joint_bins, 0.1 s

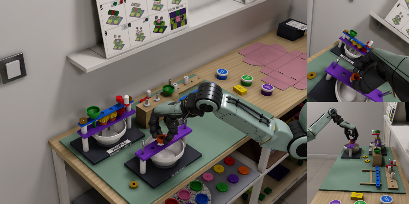R joints -31 10 113 -28 -90 41, 584 205 137, 11 4 -99, 95 -30 10, 21, tips 20 35 149, 31 75 150, 8 74 149, -13 51 67. Torso joints 724. Base. Camera 115 1134 1000, 39 -72 -57, -87 -49 3

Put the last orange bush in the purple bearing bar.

127 126 128 125 132 130 13 128 128 128 128 128 128 128 128 128 128 128 128 128 128 128 128
